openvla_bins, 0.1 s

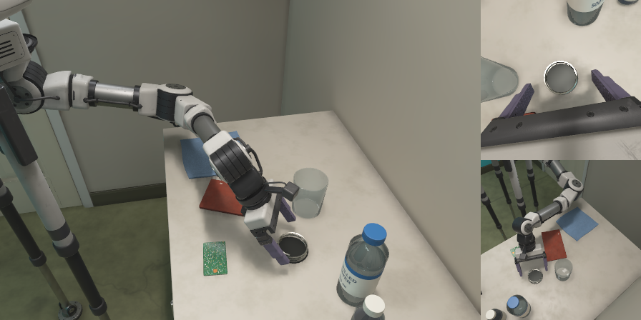R 98 165 794, 52 73 45, -22 63 -75, 106. Camera 678, 0 -77 -64

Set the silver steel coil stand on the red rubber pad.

130 132 130 128 128 128 221
